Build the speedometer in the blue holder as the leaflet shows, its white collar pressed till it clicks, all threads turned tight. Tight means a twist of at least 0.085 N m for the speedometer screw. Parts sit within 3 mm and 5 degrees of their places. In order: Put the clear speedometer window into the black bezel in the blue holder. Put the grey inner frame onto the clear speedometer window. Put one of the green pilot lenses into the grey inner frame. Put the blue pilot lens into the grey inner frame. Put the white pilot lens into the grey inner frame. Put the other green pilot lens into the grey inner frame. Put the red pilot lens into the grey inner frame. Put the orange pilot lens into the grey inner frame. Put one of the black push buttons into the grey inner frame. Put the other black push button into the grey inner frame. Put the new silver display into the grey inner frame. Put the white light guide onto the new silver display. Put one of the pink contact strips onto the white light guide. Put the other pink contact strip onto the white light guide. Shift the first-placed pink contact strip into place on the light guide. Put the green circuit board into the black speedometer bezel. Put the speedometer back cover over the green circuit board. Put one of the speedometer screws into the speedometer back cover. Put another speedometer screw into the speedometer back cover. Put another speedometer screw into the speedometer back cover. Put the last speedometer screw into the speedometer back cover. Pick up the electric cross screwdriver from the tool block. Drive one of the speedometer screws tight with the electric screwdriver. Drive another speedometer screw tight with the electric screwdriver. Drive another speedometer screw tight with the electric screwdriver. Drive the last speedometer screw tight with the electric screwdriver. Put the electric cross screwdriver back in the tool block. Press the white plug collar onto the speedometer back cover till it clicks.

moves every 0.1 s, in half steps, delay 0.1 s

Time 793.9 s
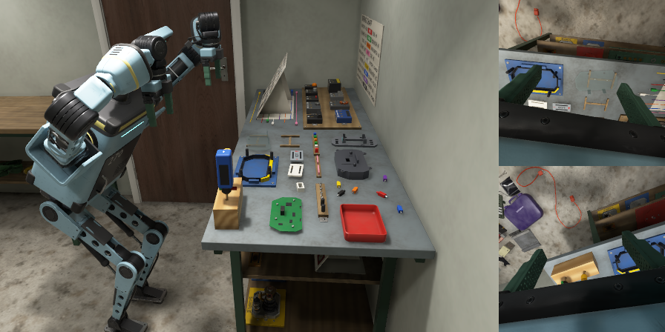C526 R427597531500600500525500597110e386572473 L462588614499600499524501597110e438570678

hold
E510500
E534500
E560500
E575500
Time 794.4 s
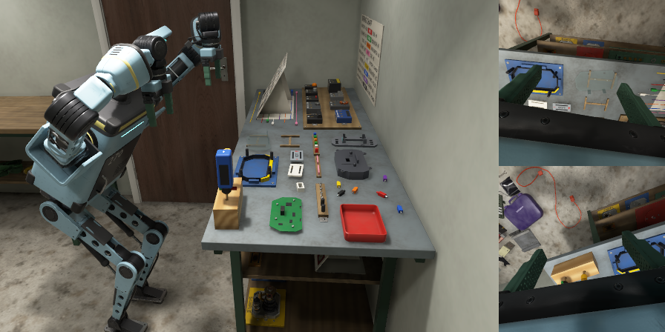C526 R427597531500600500525500597110e386572473 L462588614499600499524501597110e438570678

E567500
hold
hold
hold
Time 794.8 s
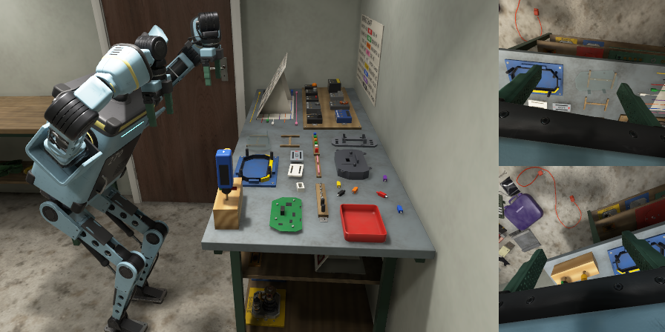C526 R427597531500600500525500597110e386572473 L462588614499600499524501597110e438570678

hold
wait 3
R500498500 L500498500
R498488499e523516499 L498488499e500490500
R498472499e535518500 L498472501e496476499
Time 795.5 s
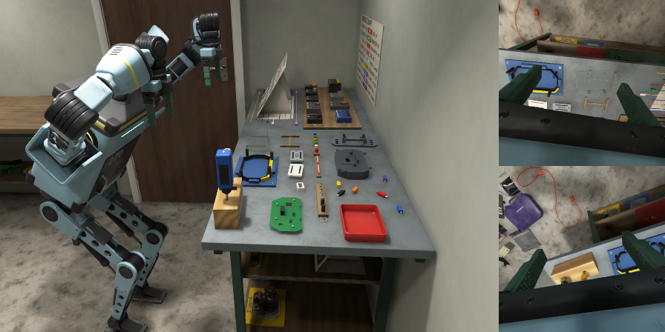C526 R427597531500600500525500597110e386572473 L462588614499600499524501597110e438570678

R500460500e524494505 L500460500e494464498
R499450502e504466507 L498450499e493456496
R498446501499500498500e496454507 L498446499501500498500e491452495
R498454499e493456504 L498454499e492456498
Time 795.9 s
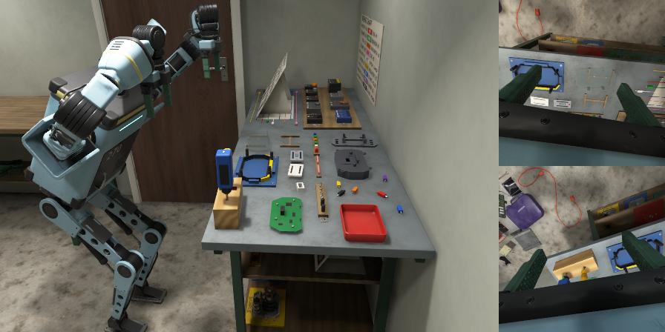C526 R427588531500600500525500597110e391570473 L461580614499600499524501597110e437562677

R500456500e493458504 L500456500e492458498
R502458501e494458505 L502458501e492458498
R500460500e495460503 L500460500e494460500
R500460500e493458502 L500460500e496460499
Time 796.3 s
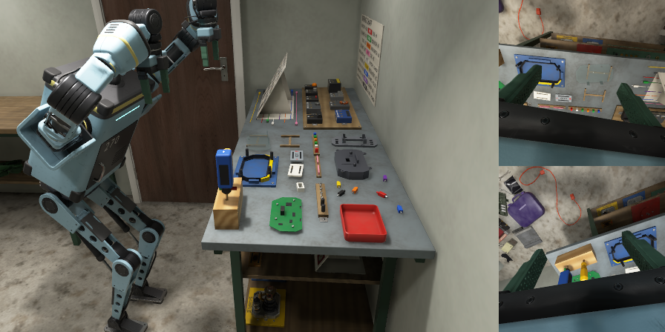C526 R427577531501600499525500597110e389558475 L461569615500600500524500597110e435550677

R500458500e493456502 L500456500e496458499
R500458500e495456503 L500456500e494458498
R502464499e493460502 L501464498e496462501
R504478499501500502500e494468500 L502478499499500502500e499470502
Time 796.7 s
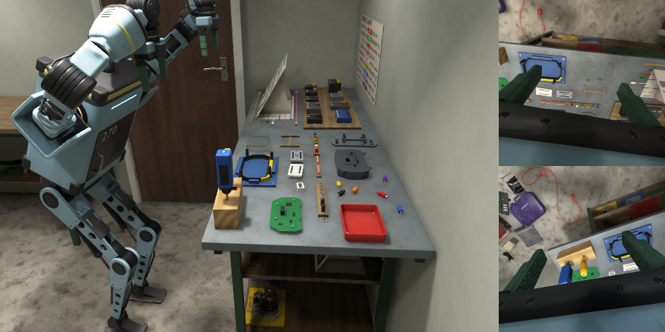C526 R427569531501600499525500597110e388551475 L461560615500600499524501597110e434543676

L504496499e501486502
R502502499
L502502501
hold
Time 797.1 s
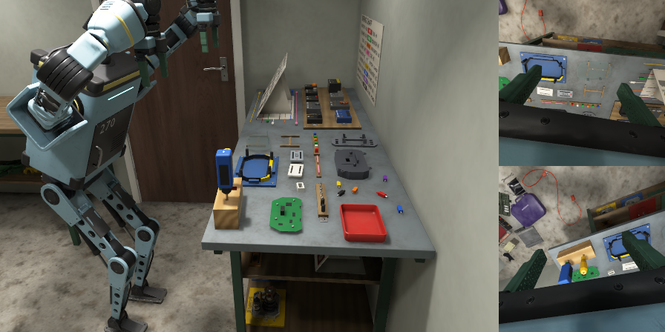C526 R428567531499600500525500597110e388547475 L462558614499600499524501597110e434539677

hold
R492518485500502500460e480500483 L511518503500498500488
R483542468500504500500e463510464 L527544508500496500500
R475564451500504500500e455532447 L542570513500494500500
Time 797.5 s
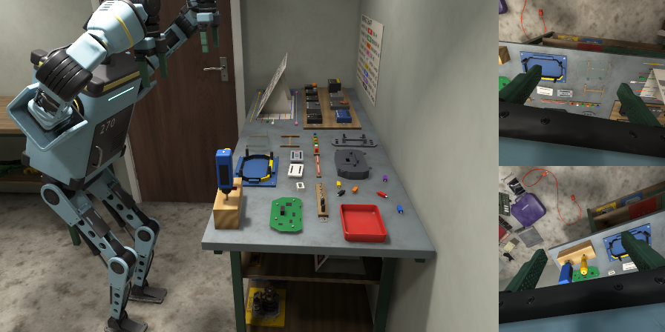C526 R427568529499600500525500597100e386547474 L463559615499600499523501597110e434540677

R472576441500506500500e455548442 L552582516500492500500
R469582436500506500500e447556440 L556588517500492500500
R467582436500506500500e443558445 L556590517501492498500
R467582436500506500500e438558450 L554588516501492498500
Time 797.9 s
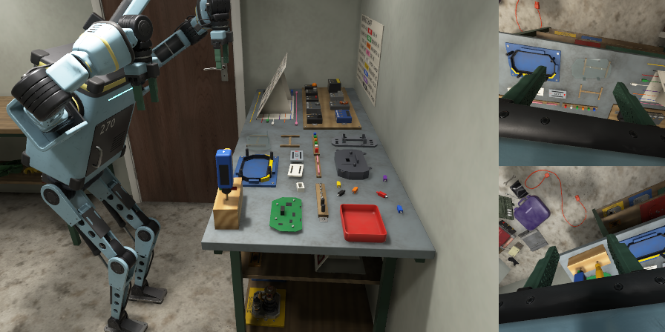C526 R420586516500600500530500596070e372560458 L475579618499600499518501598098e439551682

R469584436500508500500e432558454 L554590516500492500500
R469584436500508500500e428554462 L556590517500490500500
R469582436500506500500 L556590517500490500500
R469582436500506500500 L554588516501492498500
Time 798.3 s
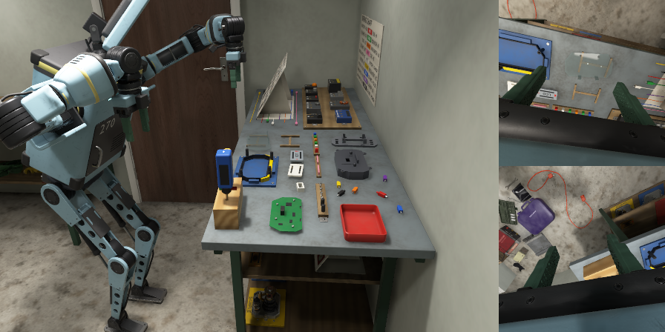C526 R414602503500600500534500594070e361569451 L485596621499600500512500599098e442558683

R469582438500506500500 L554590516499492498500
R469582438498506499500 L556590517498492499500
R470576441498506499500 L556588517500492500500
R477562451500506500500 L556590515501492498500
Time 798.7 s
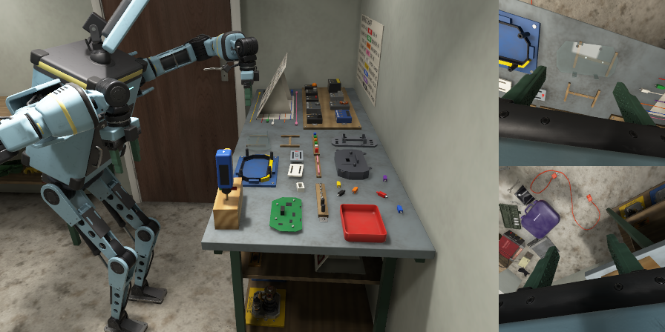C526 R407620490500600500538500592070e344580447 L497616625499600499505501600098e445567682

R485542466 L554590516501492498500e515538479
R493522483 L550590515501492498500e516540476
L546584514501492498500e514540473
L533570510500492500500
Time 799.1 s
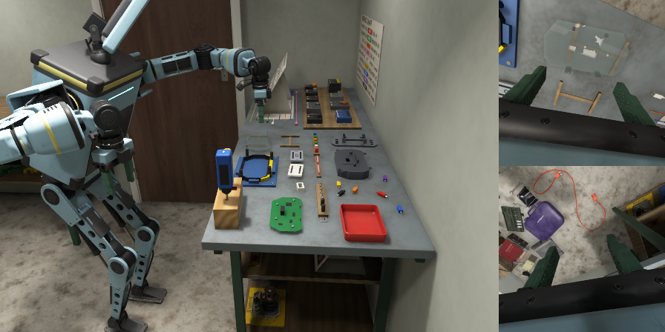C526 R403630482500600500541500591070e335584447 L508636629500600500499500600098e449576677

R499498502 L520548504
L508526500
hold
hold
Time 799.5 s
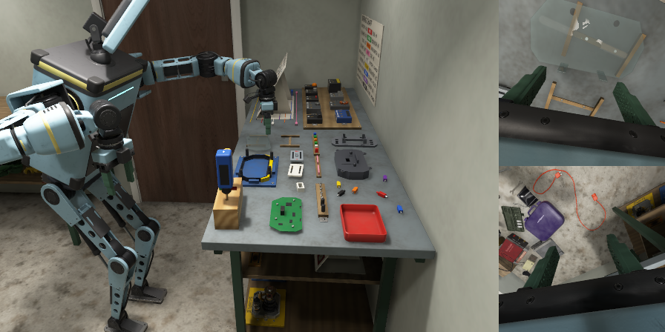C526 R403630482500600500541500591070e335584447 L513647630499600500496500600098e451582674

hold
hold
L505520506
L508540509498500501500
L505550506
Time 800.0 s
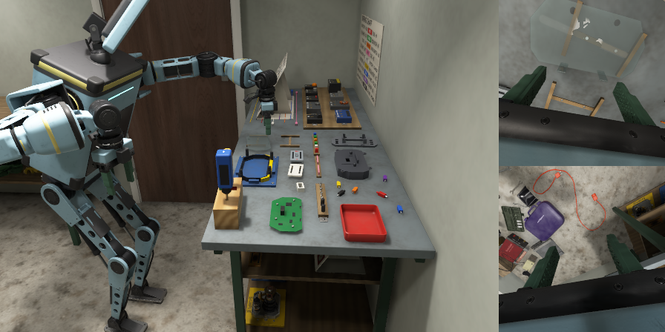C526 R403630482500600500541500591070e335584447 L514649631500600500496500600098e451583674

L501544502
L500528500
hold
hold
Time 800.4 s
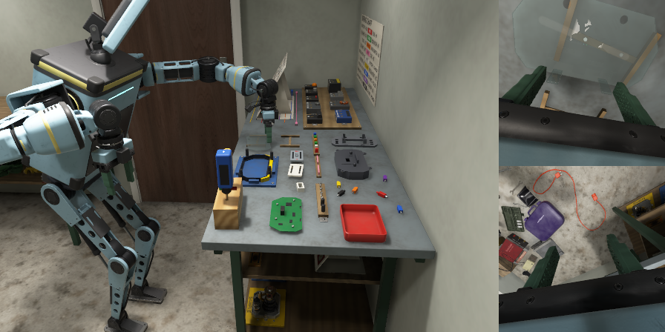C526 R403630482500600500541500591070e335584447 L514658631499600499496501600098e451588673

L500500500500500500460
L500500500500500500460
L500500500500500500460
L500500500500500500460
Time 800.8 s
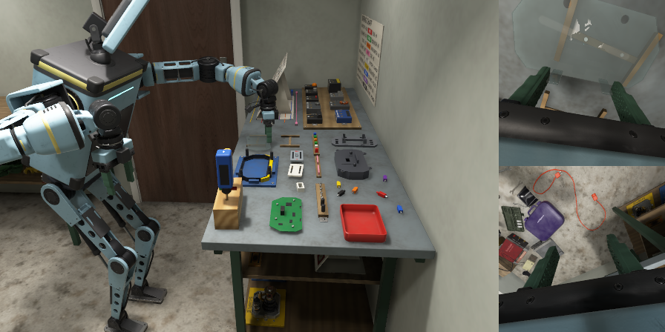C526 R403630482500600500541500591070e335584447 L514658631499600499496501600082e451588673

L500500500500500500490
L500500500500500500490
L500500500500500500490
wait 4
L500472500
L498446499
L496428499
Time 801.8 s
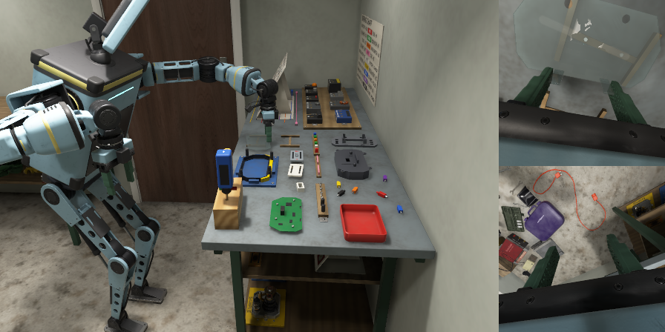C526 R403630482500600500541500591070e335584447 L514656631499600499496501600081e451587673

L485430493500498500500
L458444479500496500500
L429464464500496500500e488468532
L411482454502496501500e487472529
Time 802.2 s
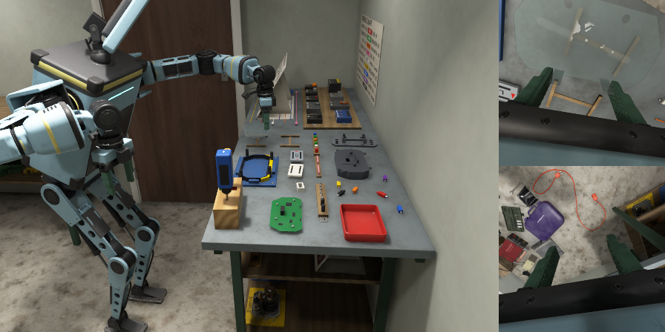C526 R403630482500600500541500591070e335584447 L508641628500600499494501600081e449578679

L404492450502496501500
L402498450500494500500
L402500450499494502500
L402502450499494502500
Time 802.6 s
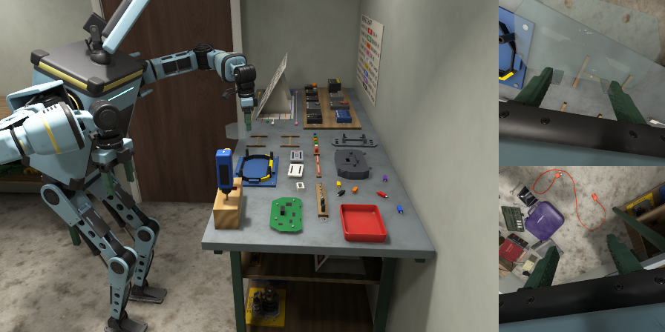C526 R403630482500600500541500591070e335585447 L490639619501600500491500600081e447575683

L402500450
L401500447500496500500e505488485
Re500500500 L403500448500494500500e506484475
L404502450499494502500e508484467
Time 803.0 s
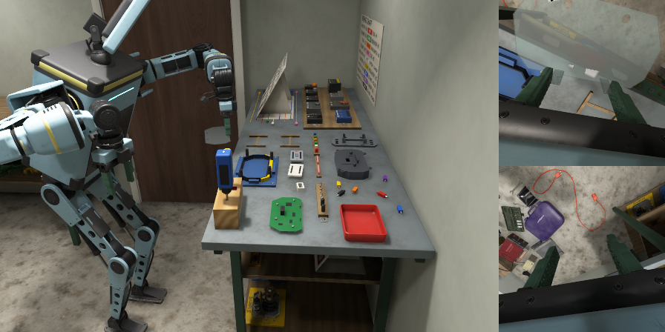C526 R403630482500600500541500591070e335585447 L469639608501600500487500599081e447573681

L410498452498496501500e508486467
L427506465499496502500
L451500475
L475498486
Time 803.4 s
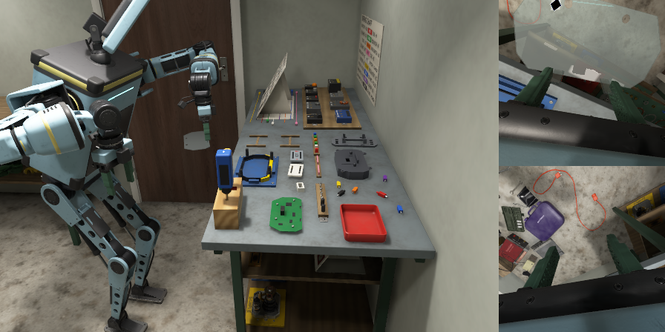C526 R403630482500600500541500591070e335585447 L450639599501600500483500599081e449571675

L493500496500500500500
hold
hold
hold
B506502496
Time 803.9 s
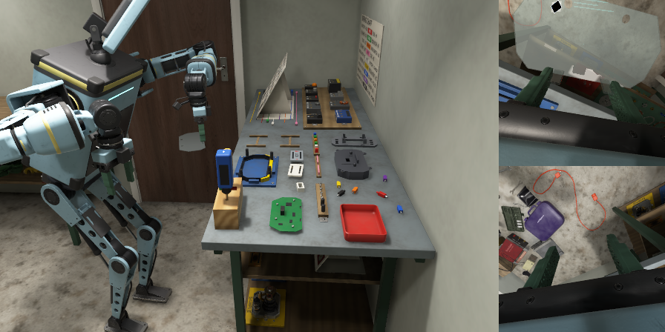C526 R403630482500600500541500591070e335585447 L447639597500600500483500599081e449571673

B517505489
B530509480
B541513473
L506502500 B550515468
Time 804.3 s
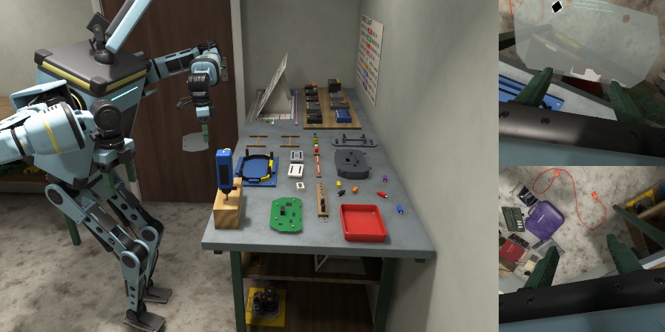C526 R405630481500600500544500590070e337585447 L453639594501600500486500599081e459571670

B557517464
B560518461
B561518460
B560517461
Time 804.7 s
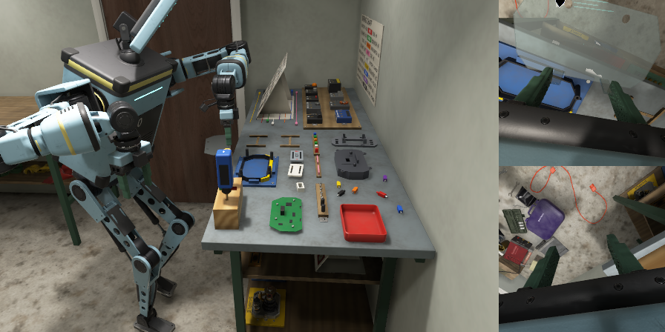C526 R418630475500600500553500585070e346585449 L478639583501600500496500600081e490571657

B556516464
B549514468
B540512473
B529509480
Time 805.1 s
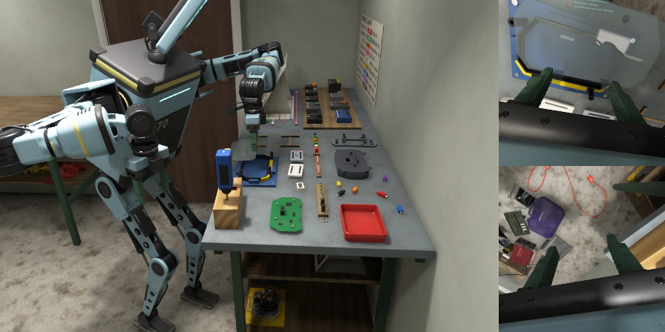C526 R431630468500600500562500579070e356585450 L502639568500600500507500600081e522571641

B517505488
hold
hold
hold
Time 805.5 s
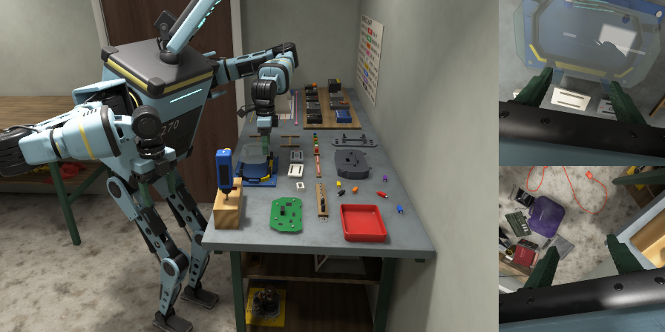C526 R434630464500600500565500576070e359585450 L510639561500600500512500599081e533571634

R500500500
hold
hold
hold
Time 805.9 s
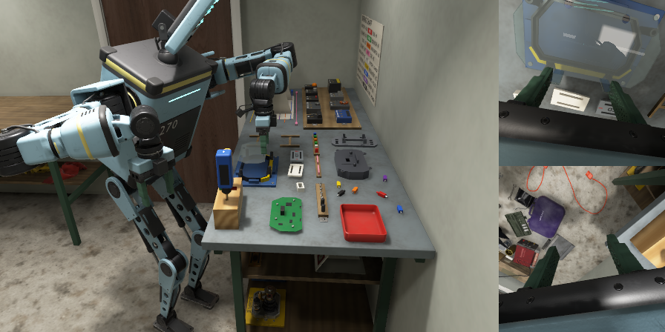C526 R434630465500600500565500576070e358585450 L509639562500600500511500599081e532571634

L498512500
L500526500
L500530500
L500524500
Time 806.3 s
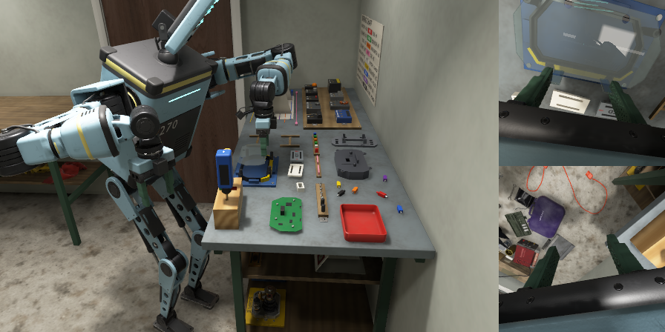C526 R434630465500600500565500576070e358585450 L509643562500600500511500599081e533573633

L498514500
hold
hold
hold
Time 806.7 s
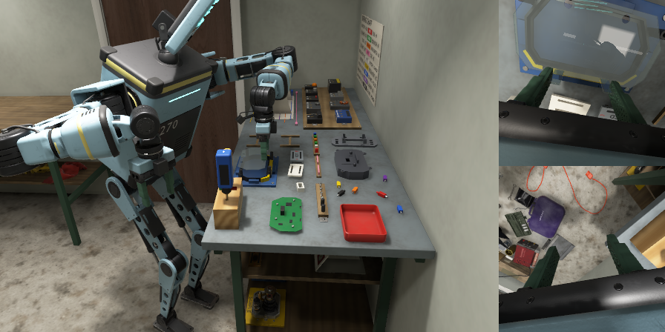C526 R434630465500600500565500576070e358585450 L508645562500600500511500599081e533574633

L504500500500502502500
L508500500500502504500
L508504502
L504508502
L500510500
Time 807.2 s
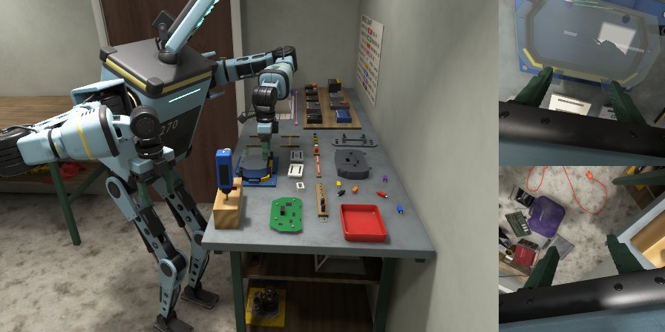C526 R434630465500600500565500576070e358585450 L510645562499600500512500599081e533575634

L498510500
L500510500
L500510500
L500510500
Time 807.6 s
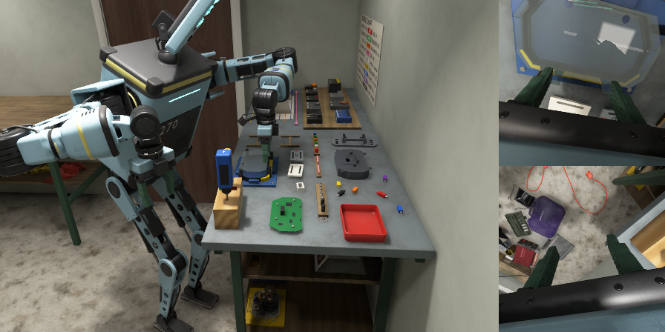C526 R434630464500600500565500576070e358585450 L510648562499600500512500599081e533576634

L500510500
L500510500
L500510500
L500512500
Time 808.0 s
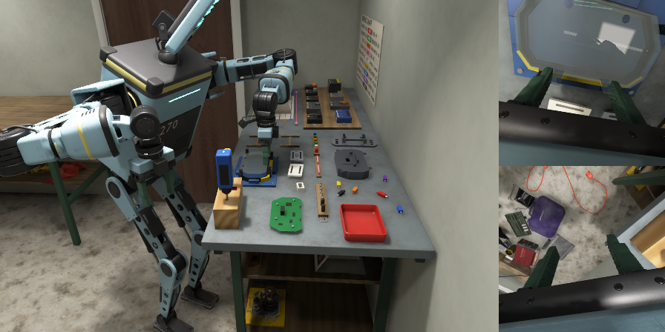C526 R434630465500600500565500576070e358585450 L510650562499600500512500599081e533577634

L500512500
L500510500
L500510500
L500510500
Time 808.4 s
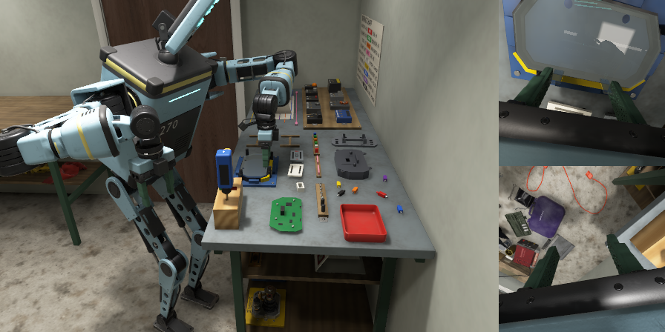C526 R434630465500600500565500576070e358585450 L510652562499600500512500599081e533579633

L500510500
L500510500
L500510500
L500510500
